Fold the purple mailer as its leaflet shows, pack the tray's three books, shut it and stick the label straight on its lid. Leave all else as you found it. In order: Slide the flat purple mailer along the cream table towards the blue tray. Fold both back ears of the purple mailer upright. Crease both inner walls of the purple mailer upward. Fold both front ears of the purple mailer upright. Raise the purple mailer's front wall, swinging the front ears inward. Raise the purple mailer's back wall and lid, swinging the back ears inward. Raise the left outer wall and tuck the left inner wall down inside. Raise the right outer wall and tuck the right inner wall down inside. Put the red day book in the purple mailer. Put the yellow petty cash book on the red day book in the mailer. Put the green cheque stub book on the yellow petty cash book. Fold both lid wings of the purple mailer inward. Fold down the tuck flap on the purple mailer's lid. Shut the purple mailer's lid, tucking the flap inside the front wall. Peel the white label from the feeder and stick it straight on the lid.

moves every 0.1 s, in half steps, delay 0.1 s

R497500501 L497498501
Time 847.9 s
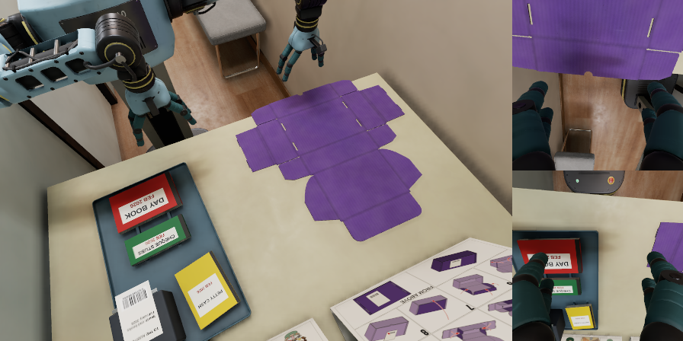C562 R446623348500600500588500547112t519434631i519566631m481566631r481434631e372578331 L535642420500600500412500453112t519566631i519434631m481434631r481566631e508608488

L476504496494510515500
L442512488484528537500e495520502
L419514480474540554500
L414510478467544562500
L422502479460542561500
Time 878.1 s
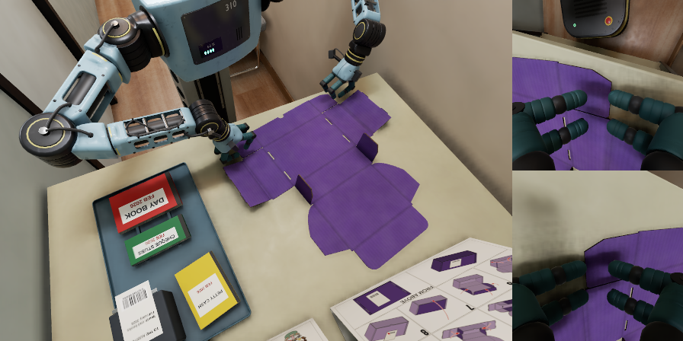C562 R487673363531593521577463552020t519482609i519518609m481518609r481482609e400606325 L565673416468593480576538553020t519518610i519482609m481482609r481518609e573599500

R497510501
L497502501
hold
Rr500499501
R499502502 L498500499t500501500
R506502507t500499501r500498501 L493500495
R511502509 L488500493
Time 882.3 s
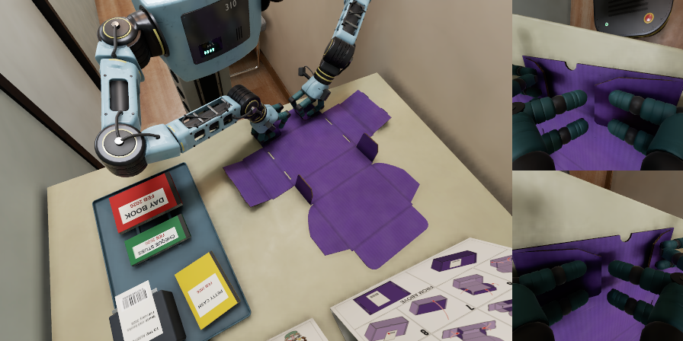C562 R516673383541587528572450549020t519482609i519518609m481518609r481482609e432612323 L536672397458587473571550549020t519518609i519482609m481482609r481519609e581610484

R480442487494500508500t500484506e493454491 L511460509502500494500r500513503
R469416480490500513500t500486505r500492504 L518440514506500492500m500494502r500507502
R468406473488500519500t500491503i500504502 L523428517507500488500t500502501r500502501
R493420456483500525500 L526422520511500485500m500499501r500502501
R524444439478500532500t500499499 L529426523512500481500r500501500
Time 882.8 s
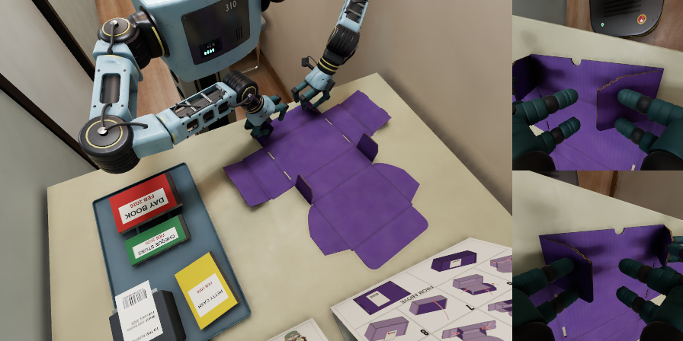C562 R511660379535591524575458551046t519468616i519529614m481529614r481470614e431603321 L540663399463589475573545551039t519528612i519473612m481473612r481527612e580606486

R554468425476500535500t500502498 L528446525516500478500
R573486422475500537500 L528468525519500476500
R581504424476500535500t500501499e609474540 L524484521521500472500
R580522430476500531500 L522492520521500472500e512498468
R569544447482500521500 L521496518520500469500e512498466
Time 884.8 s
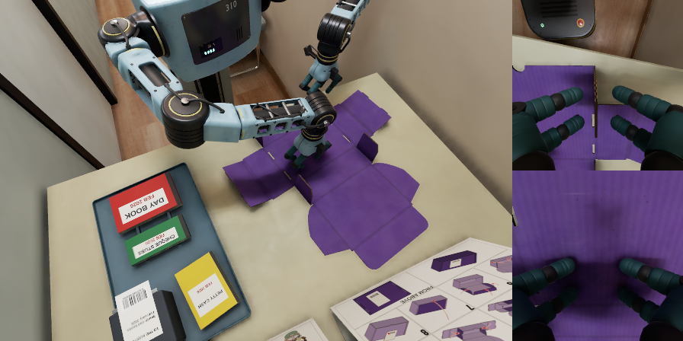C562 R538675354500600500583500556045t519470614i519530614m481530614r481470614e466603336 L551661410499600501583500556029t519523621i519478616m481478616r481522616e583605479

Lt500510507i500501504m500506503r500494503
Lt500512506i500498504m500506503r500494503
Lt500512505i500497504m500507503r500493503
Lt500513504i500496504m500508501r500492502
Lt500513502i500495504m500510499r500491500
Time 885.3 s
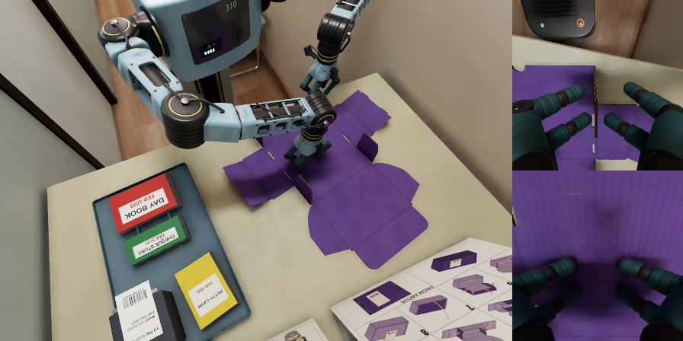C562 R538675354500600500583500556045t519470614i519530614m481530614r481470614e466603336 L551661410499600501583500556046t519540631i519478621m481486621r481514620e583605479

Lt500514501i500495503m500511497r500490497
Lt500514500i500495503m500511496r500489496
Lt500513499i500495503m500511496r500489496
Lt500512498i500495503m500511495r500489495
R497502501 Li500495503r500489495
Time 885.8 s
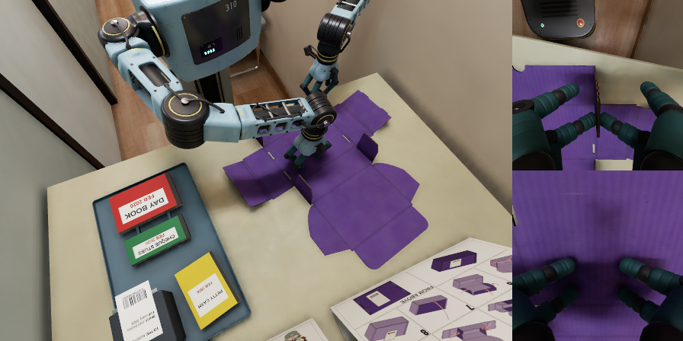C562 R538675354500600500583500556045t519470614i519530614m481530614r481470614e466603336 L551661410499600501583500556073t519560632i519471626m481493621r481508621e583605479

R494508498 L494500499i500495502
R493516497 L492500499500498500500i500495502
R493518497 L492500499i500494502
R494520498 L495502496
L504508485
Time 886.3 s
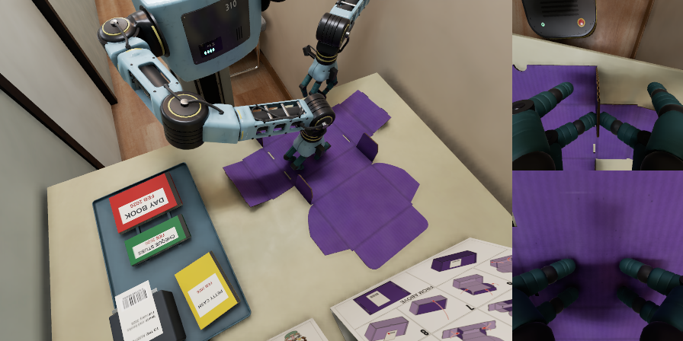C562 R538676354500600500582500557044t519470614i519530614m481530614r481470614e465604336 L550660410499600500582500557086t519566631i519464629m481493621r481507621e583605478

R496520498i500501501m500501501r500499501 L514514473
L523514462
Rt500499501 L528516455i500495502
L529514454
Rr500498501 L529514454i500495502
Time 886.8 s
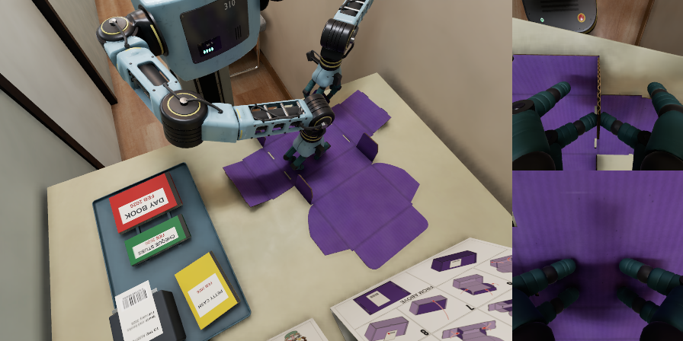C562 R538676354500600500582500557043t519470614i519530614m481530614r481471614e466604336 L554661404500600500582500557090t519566631i519460631m481494620r481507621e584607474

Rt500498501m500502501 L526518455i500494501
Rt500498502i500502502r500498502 L525522456i500494501
Rm500502502 L524528460i500493500
L521534466
Rr500497502 L516540472
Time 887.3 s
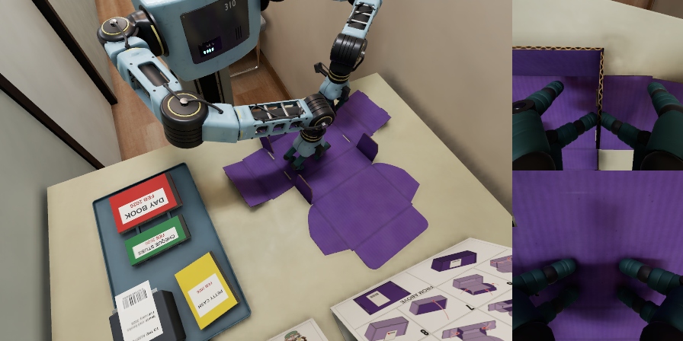C562 R538676354500600500583500557043t519470614i519529614m481530614r481470614e466604336 L559665395499600501582500557099t519566631i519451632m481494621r481508621e584609467

Ri500503502 L514542478
Rt500497502m500503502 L508538486501500498500
L503532493
L502528496501500498500
L501526498
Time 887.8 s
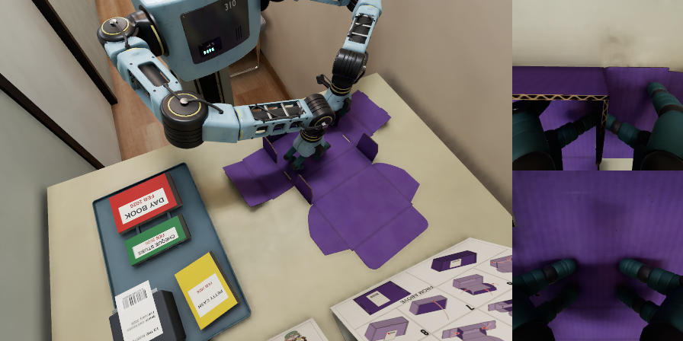C562 R538676354500600500583500556043t519470614i519530614m481530614r481470614e466604336 L561672392500600501582500557100t519566631i519450632m481494621r481508621e584612463

Rr500496502 L500526500i500499502
Ri500504503m500503503 Lt500500501i500504503
Li500507504
Rm500504503r500496503
Rt500496503 L500526500t500499501
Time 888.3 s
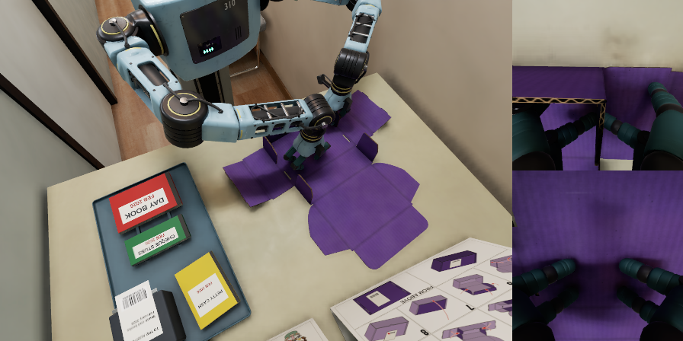C562 R538676354500600500583500556043t519470614i519529614m481530614r481470614e466604336 L561672391498600500583502556100t519567631i519450633m481494621r481508621e584612464

Lt500498501i500505503
R497516497t500499501i500501501m500501501r500499501
R495496491t500506497i500490496m500490496r500509496
R495470482t500512494i500481491m500481491r500518491
R494432473t500516491i500476486m500476486r500523486
R493406466t500511492i500484488m500483488r500517488e481452483
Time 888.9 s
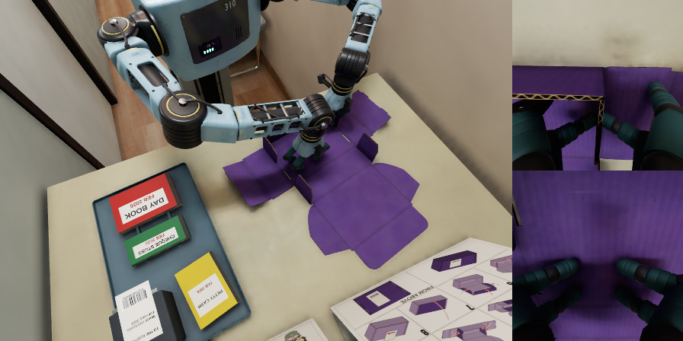C562 R537675353500600500583500556031t519476612i519523612m481523612r481477612e465604335 L561672391497600500583503556100t519567631i519450634m481494621r481508621e584612464

R488406458t500491503i500513504m500513504r500488504e475448483
R489438465
hold
hold
Rr500496501
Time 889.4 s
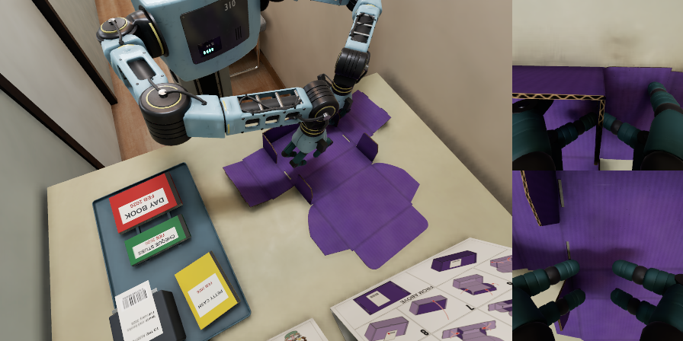C562 R535659346500600500583500557035t519473612i519524611m481524611r481476611e461596332 L561672391497600500583503556100t519567631i519451634m481494621r481508621e584612464

L501500498500500500500
hold
Li500485497
L497502501i500481495
Li500481494
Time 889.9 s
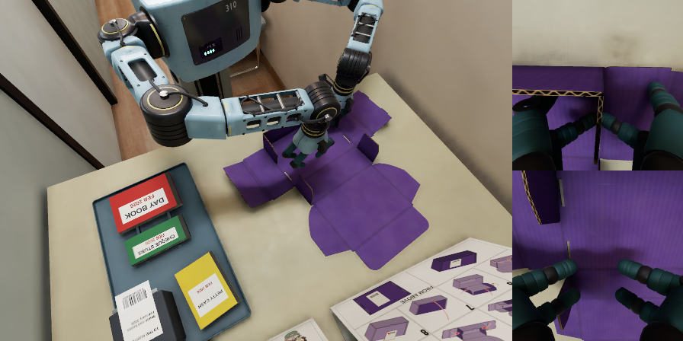C562 R535659346500600500583500556039t519472612i519527612m481528612r481473612e461596332 L561672391495600500583504556099t519566632i519451635m481494621r481508621e584612465

Li500485495
Li500494498
R496498498 L497504501i500499500
R482482471 L497514503502500496500
R466462433501500498500 L497528503502498490500
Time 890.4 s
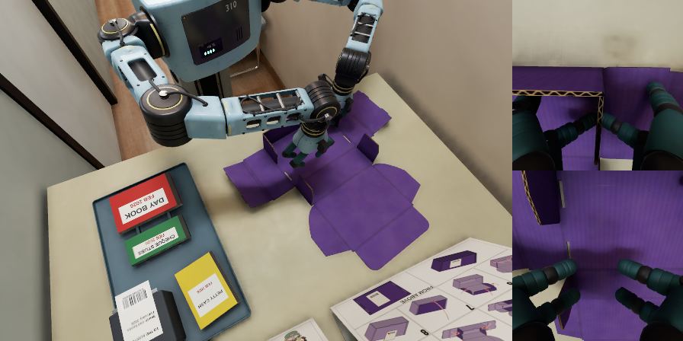C562 R535659346500600500583500556039t519472612i519527612m481528612r481473612e460595332 L561672391497600500583503556112t518566632i519431629m481494621r481507621e584612465

R455470413 L497528503502498490500
R458494416 L496524505i500502501
R474522445 Li500504503
R488538473 Li500506504
R497532492 L498522506501500498500i500507504
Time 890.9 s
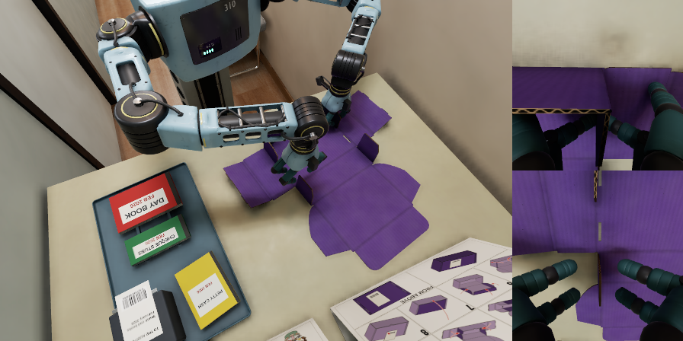C562 R528655331501600501582499557039t519472612i519527612m481528612r481473612e451595327 L561673391501600500582499557112t519567631i519432630m481494621r481507621e584612463

R500518500 Li500509505
Li500510504
R499502502 L498524506
hold
Rm500495504r500505504
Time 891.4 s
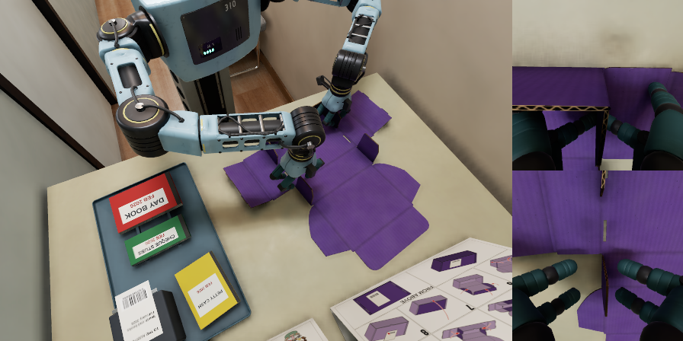C562 R527660330500600500583499556039t519472612i519527612m481528612r481473612e451597327 L561673391500600500582500557112t519567631i519433632m481494621r481507621e584612464

Rm500494504r500506504
Rm500494504r500506504
Rm500494504r500506504
Rm500494503r500506503
Rm500494503r500506503
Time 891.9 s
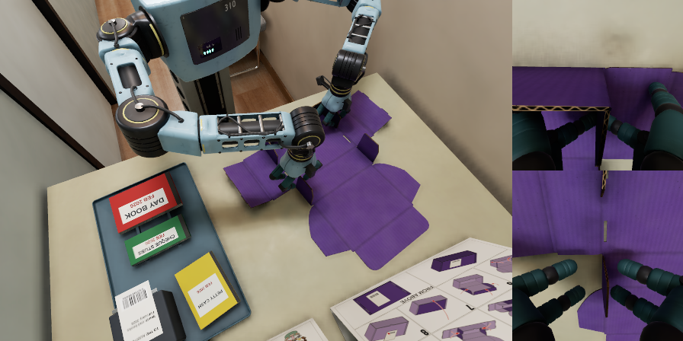C562 R527660330500600500583500556039t519472612i519527612m481522616r481478616e451597327 L561673391500600500582500557112t519568631i519433631m481494621r481507621e584612464

Rm500494503r500506503
Rm500493503r500507503
Rm500492501r500508501
Rm500491500r500509500
Rm500490498r500510498
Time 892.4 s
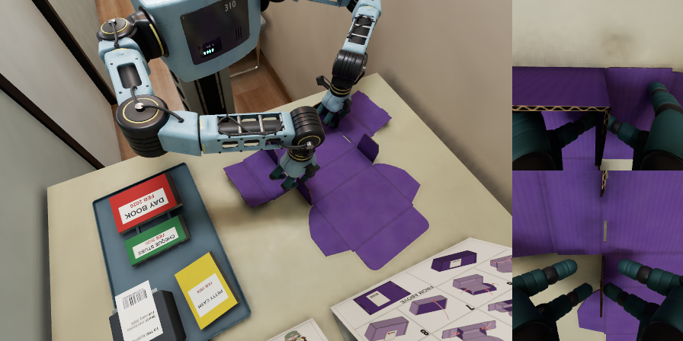C562 R527660330500600500583500556039t519472612i519527612m481513621r481487621e451597327 L561673391500600500582500557112t519568631i519433631m481494621r481507621e584612464

Rm500489497r500511497
Rm500489496r500511496
Rm500489495r500511495
hold
hold
hold
R503504499
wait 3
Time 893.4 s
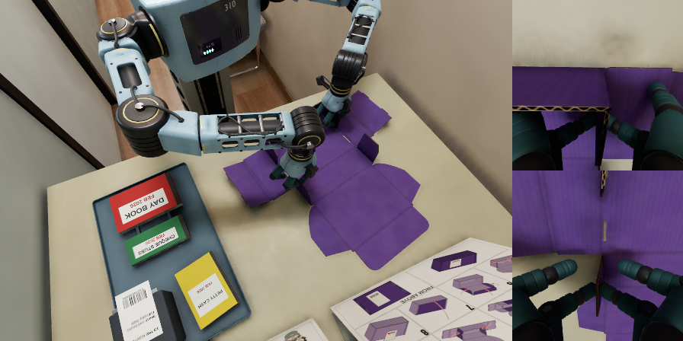C562 R527660330501600500583499556039t519472612i519527612m481507621r481493621e451597327 L561673391500600500582500557112t518568631i519433631m481494621r481507621e584613464

R505502498
R506502496
hold
R503504499
R495506511e498492499
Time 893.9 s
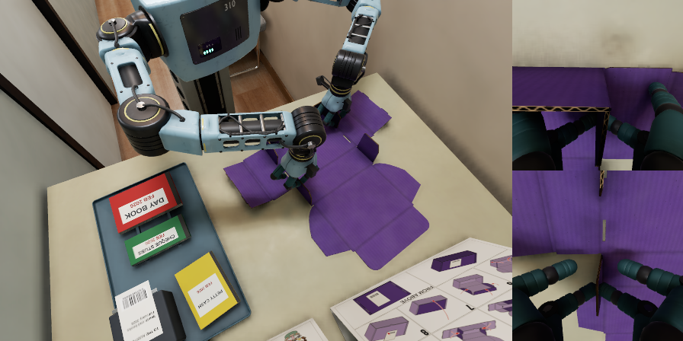C562 R528660330500600500582500557039t519472612i519527612m481507621r481493621e452597327 L561673391500600500582500557112t518568631i519433631m481494621r481507621e584613463

R485510524e489492495
R477512538e483494493
R474514545e483500493
R473518547e485504494
R474522545e487508494
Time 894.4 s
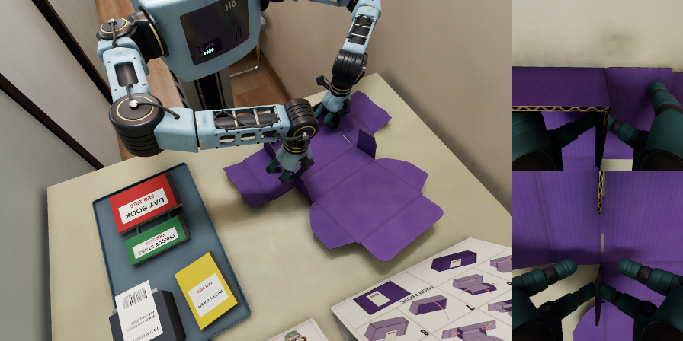C562 R524660336501600499583499556039t519472612i519527612m481506620r481493621e449595326 L561673391500600500582500557112t519568631i519433631m481494621r481507621e584612464

R475526544e487514494
R475530542e489514495
R477536538
R479542533
R484544528
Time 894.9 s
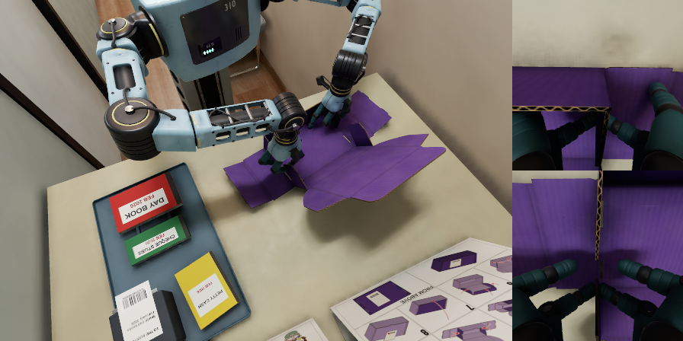C562 R520664344501600499583499556039t519472612i519527612m481506620r481493621e446597325 L561673391500600500582500557112t519568631i519433631m481494621r481507621e584612464

R486546522
R491540516
R494532508
R498526504
R499522502
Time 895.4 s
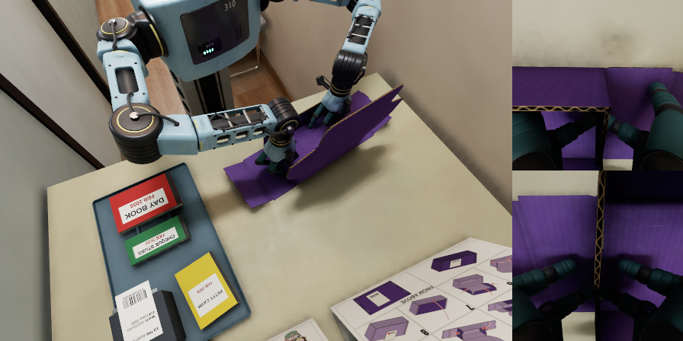C562 R517672348501600500583500556039t519472612i519527612m481506620r481493621e446600325 L561673391500600500582500557112t519568631i519433631m481494621r481507621e584612464

R500520500500500500500
R500518500
hold
hold
hold
R500510500498500499500t500503498i500497498m500494489r500507489 L498512504
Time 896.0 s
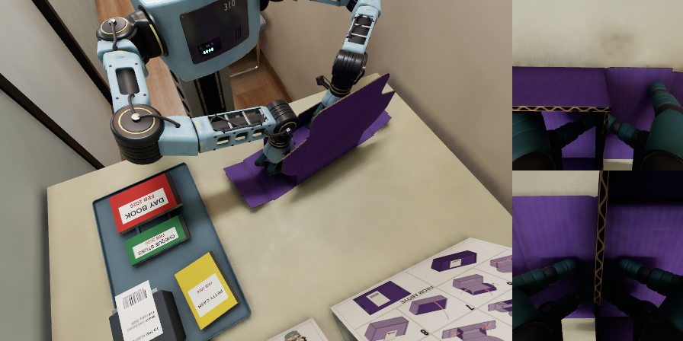C562 R517674348501600499583499556039t519472612i519527612m481506620r481493621e446602325 L561673391500600500582500557112t518568631i519433631m481494621r481507621e584612463

R498510499495498496500 L497502503
R498512499492498494500t500503498i500497498 L497502503
R498510499490500493500t500503498i500497498r500507492 L497502503i500499498
R498510499490500493500t500503499i500497499 Li500495496
R500510500490500493500t500503499i500496499m500495495r500506495 Li500494495
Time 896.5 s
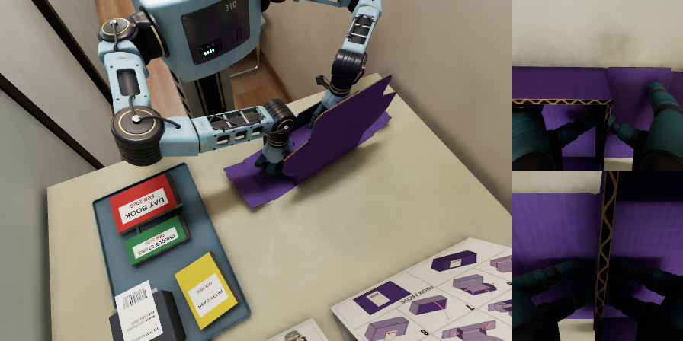C562 R517676348505600493582500557032t519476610i519524609m481507613r481493614e445602325 L561672391501600500582499557112t518566632i519434631m481494621r481508621e584612463

R500508500493500495500t500505500i500495500m500495496r500505496
Rt500505500i500495500r500505496 Li500501500
Rt500505500i500495500m500496496 Lt500499501i500504503
Rt500505500i500495500
Rt500505500i500496500r500504496
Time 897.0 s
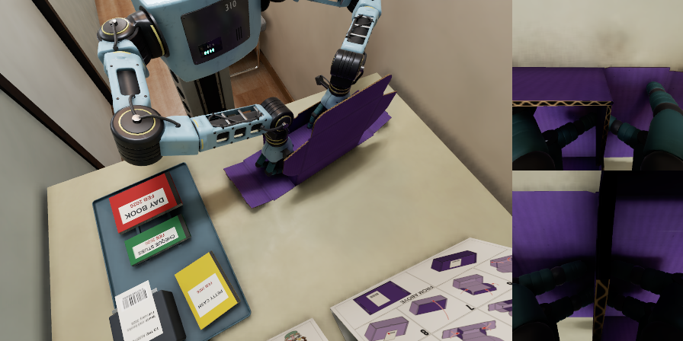C562 R517677348507599490582500557020t519482609i519518608m481507612r481493613e445601325 L561672391502600500582498557112t519565632i519431629m481494621r481507621e584612463

Rt500504501i500496501m500497498
Rt500504501i500496501m500497498
Rt500504501i500496501r500503498
R498510499t500504501i500496501
R498514499t500505500i500496500m500498498
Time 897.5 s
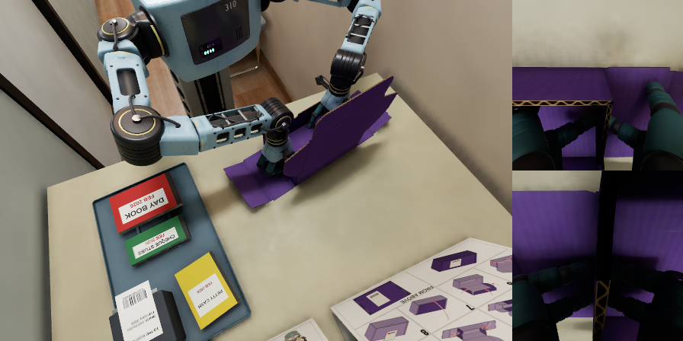C562 R517677348507599490582500557007t519489609i519512609m481507611r481493611e445601325 L561672391502600501582498557112t519565633i519432630m481494621r481508621e584612463

R497518501t500504501i500496501r500503498 Li500504501
R497520501t500504501i500501501 Li500506502
R496520498t500501500i500497499m500494496r500507495 Lt500499501i500507503
Rt500505495i500489493m500486488r500515487 Li500507503
Rt500509491i500482486m500479480r500521479 Li500507503
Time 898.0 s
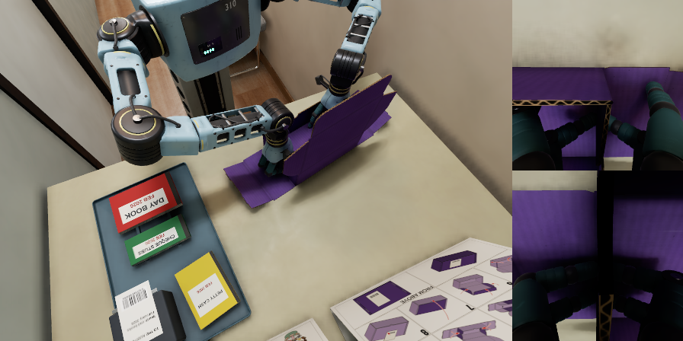C562 R517677348507599490582500557000t519494607i519510607m481508610r481493610e445602325 L561672391502600500582498557112t519565633i519434631m481494621r481508621e584612463

Rt500511490i500481483m500478477r500522476 Lt500498500i500506503
Rt500510492i500483486m500479479r500521478
Lt500516490i500500498m500492503r500507501
Lt500513493i500500499m500489502r500510501
Lt500500499r500509500
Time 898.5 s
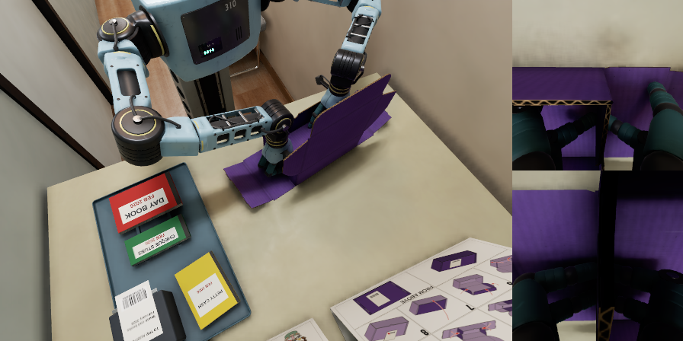C562 R517678348507599491582500557000t519495605i519507605m481506609r481494609e445602325 L561672391501600500582499557112t519571629i519434631m481492622r481509622e584612463

Lt500487504i500501500m500490501r500509500
Lt500485505i500501500m500489501r500511501
Lt500486502i500501499m500485502r500515503
Lt500486501m500487502
Lt500486500
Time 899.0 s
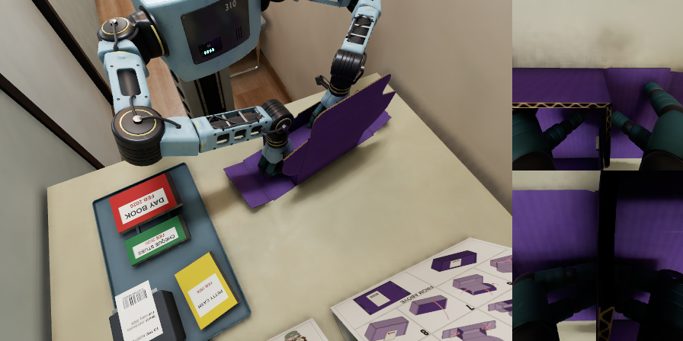C562 R517678348507599491582500557000t519495605i519507605m481506609r481494609e445602325 L561673391501600501582499557111t519560631i519433629m481474624r481526624e584612463

Lt500484500
Lt500482499i500501500
Lt500480498i500500499
Lt500480496
Lt500485497
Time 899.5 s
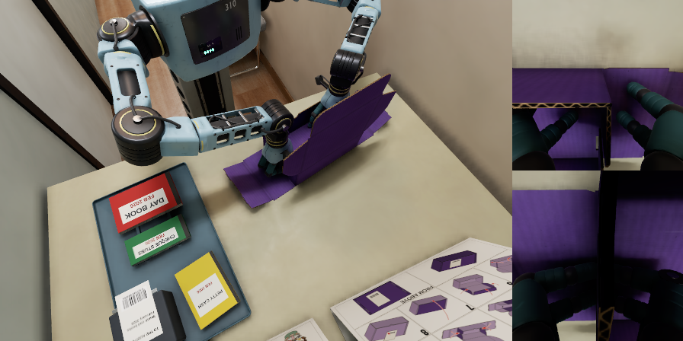C562 R517678348507599491582500557000t519495605i519507605m481506609r481494609e445602325 L561672391502600501582498557092t519541631i519433629m481468625r481531625e584612463

Lt500498500
Lt500511503i500500499
Lt500520503
L498500499t500510494i500519503m500497492r500503492
L499498502t500495484i500521503
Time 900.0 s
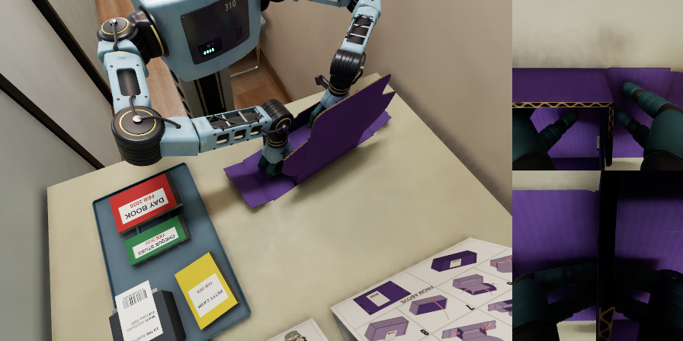C562 R517678348507599491582499557000t519495605i519507605m481506609r481494609e445602325 L561672391502600501582498557089t519539631i519434627m481468625r481531625e584612463

L501480498i500520503m500498493
L507456494497500503500t500495492i500517495m500503494r500498494
L514430488494500508500t500498496i500515487
L524408484492500514500t500501500i500515486m500501499r500499499
L544410495488500517500t500490496i500517501m500511497r500488497
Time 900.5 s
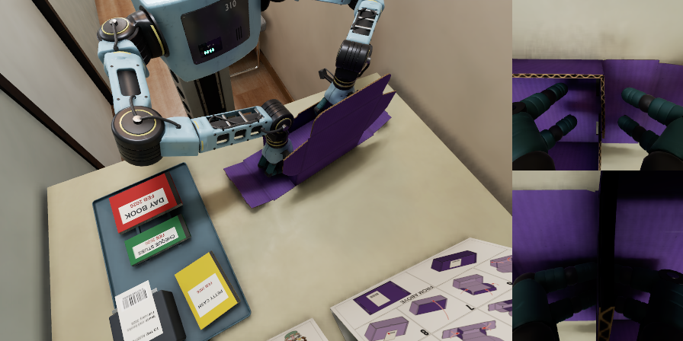C562 R517678348507599491582500557000t519495605i519507605m481506609r481494609e445602325 L562664390499600498582502557054t518532615i519461624m481469615r481531615e584610464

L568430514486500522500t500499499i500499500m500501499r500499499
L592456533483500525500t500498500i500501499m500503499r500497499
L605476545482500527500t500504501i500500491m500496500r500504500
L606498548481500524500r500503500
L598522546485500520500
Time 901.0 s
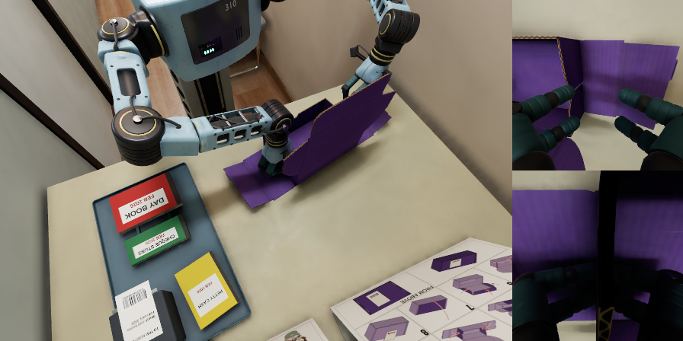C562 R517678348507599491582500557000t519495605i519507605m481506609r481494609e445602325 L580652395480597487580524555045t519529614i519469618m481472614r481528614e583605476

L578548540490500513500
L556572533
L535580524
L523576517
L515556511
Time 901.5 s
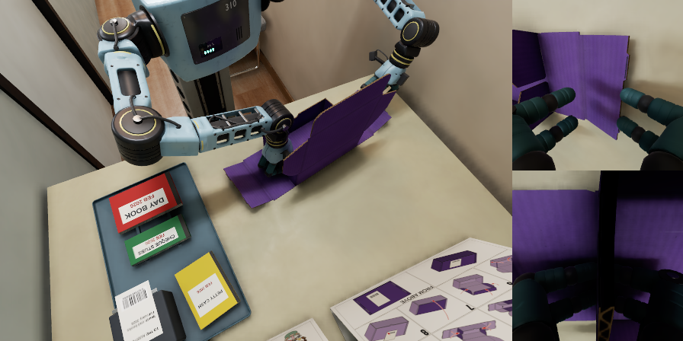C562 R517678348507599491582500557000t519495605i519507605m481506609r481494609e445602325 L594664402472594481578534553045t519530614i519470614m481470614r481530614e581606483

L507530505
hold
hold
hold
R498514499496500498500 L489510491
R498512499494500498500 L477520483
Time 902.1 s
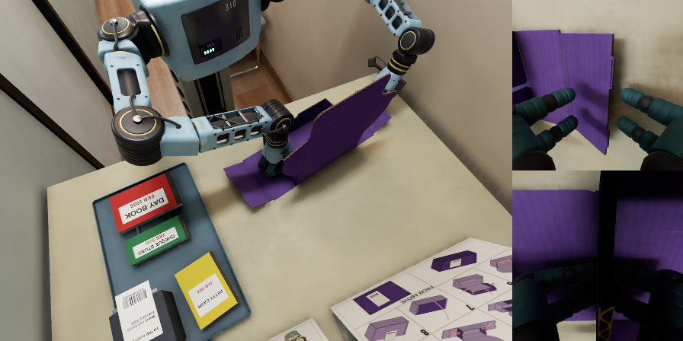C562 R517678348507599491582500557000t519495605i519507605m481506609r481494609e445602325 L596670403473594481578533553045t519530614i519470614m481470614r481530614e581608483

R498512499493500495500 L465516474e504504485
L460498472e506496487
R496512498493500495500e504496502 L464468473e504494491
R496512498492500494500 L469444480e503492493
L473428482e503490493
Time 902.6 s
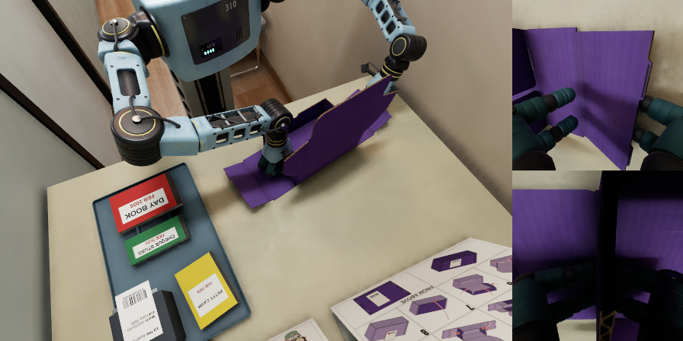C562 R517678348508599490582499557000t519495605i519507605m481506609r481494609e445602325 L589671398473594481578533554045t519530614i519470614m481470614r481530614e582608481

R497512501492500494500 L469426480e505488489
L466426477e506488487
L461430474
L454436469
L448444464
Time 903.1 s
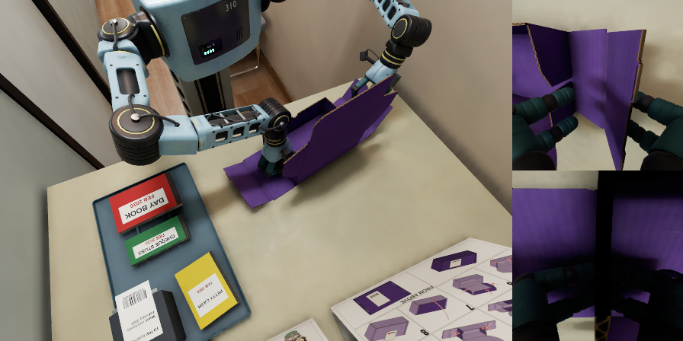C562 R517677348510599488582499557000t519495606i519507605m481506609r481494609e445601324 L584657394473594481578533554045t519531614i519470614m481470614r481531614e583605479

L445452461
L441456459
L438464458
L434472456
R496514498 L433484454
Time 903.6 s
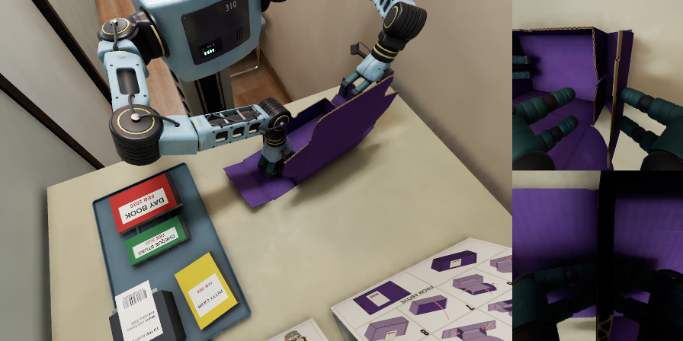C562 R517677348510599488582499557000t519495606i519507605m481506609r481494609e445601324 L572645386473594481578533554045t519531614i519470614m481470614r481531614e584605471

L431492453
L433504454e501502446
L435516454
L441534459
L450546465t500499500
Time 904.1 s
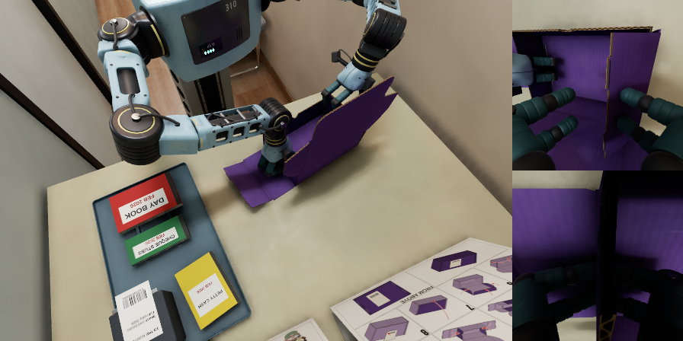C562 R517677348510599488582499557000t519495606i519507605m481506609r481494609e445601325 L558643377473595481578533554045t519531614i519470614m481470614r481530614e585606459

L465546476t500499499
L481534488
L508492508
L535452526
L563438545t500501501
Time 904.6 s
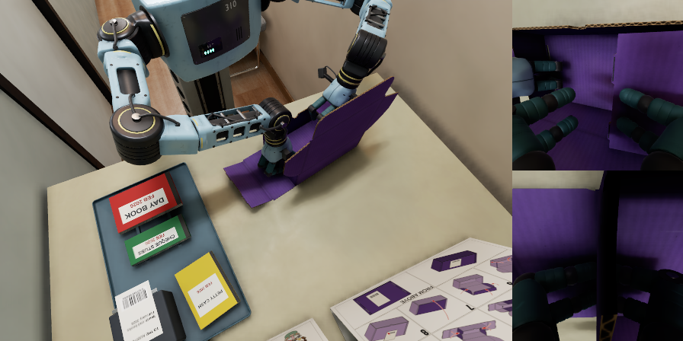C562 R517677348509599488582499557000t519495606i519507605m481506609r481494609e445601325 L550650371473594481578533554044t519529614i519470614m481470614r481529614e584609454

L579450558r500501501
L593468566
L598482571
L603492575500500500500
L605500576
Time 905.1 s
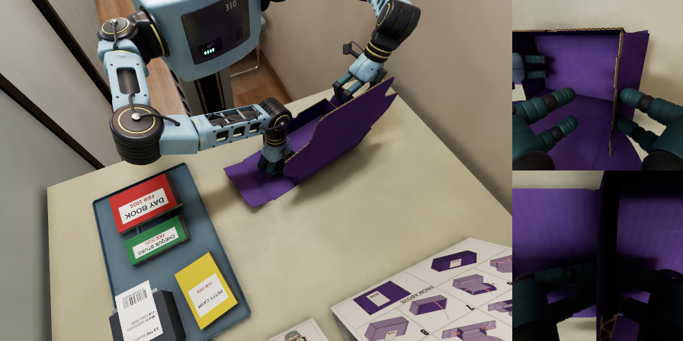C562 R517677348509599488582499557000t519495606i519507605m481506609r481494609e445601325 L565641382473594481578533554045t519531614i519470614m481470614r481530614e585605468

L606510576
L605520576
L594542569
L581562561
L554592541e494504519
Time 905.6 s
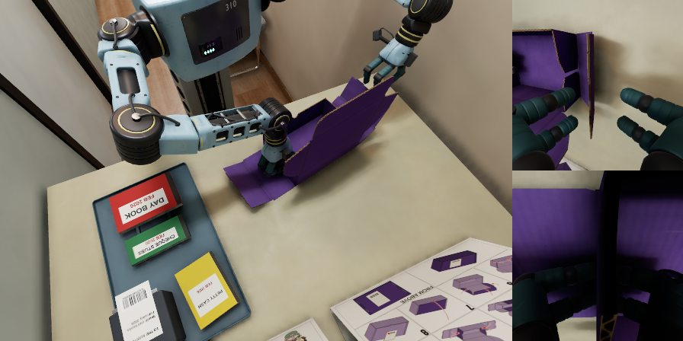C562 R517677348509599488582499557000t519495606i519507605m481506609r481494609e445601325 L591644399472594480577534553045t519531614i519470614m481470614r481531615e582603482

L524610519
L493608495500500500500
L467590479497500503500
L446552464495500507500
L431516453494500508500
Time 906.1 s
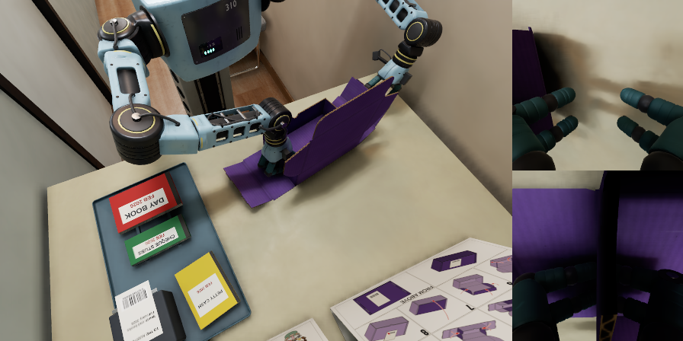C562 R517677348509599488582499557000t519495606i519507605m481506609r481494609e445601325 L596666403471594480577535553045t519531614i519470614m481470614r481530615e581606483

L426486449492500508500
L430472450492500508500
L437464455494500508500
L443462460494500508500
L446462464495500507500
